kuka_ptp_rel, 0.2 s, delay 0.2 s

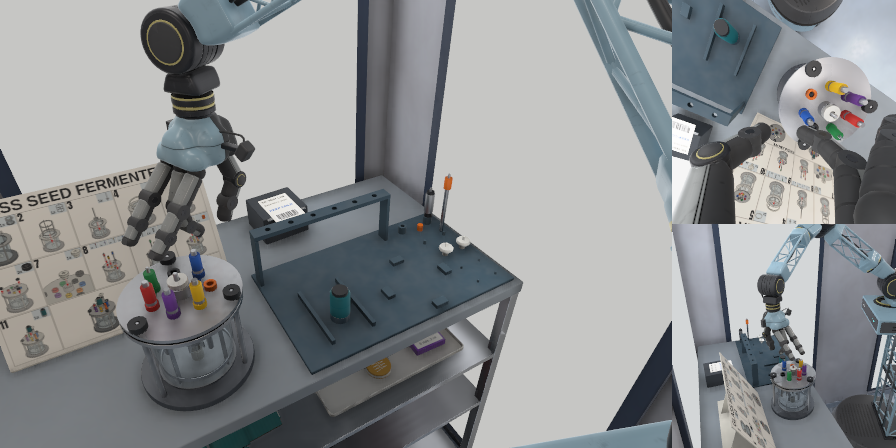R joints 2 50 53 93 -40 60 -74, 650 394 265, -6 4 -100, -72 69 7, 34, tips 0 -30 176, 30 124 158, 0 28 178, -30 125 157. Torso joints 647. Camera 2 285 690, 81 -12 -58, -16 -99 -1

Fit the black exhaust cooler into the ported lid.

PTP_REL {A1 1.74, A2 1.72, A3 -0.87, A4 -3.22, A5 -0.47, A6 4.06, A7 -6.78}
GRIP(34.4)
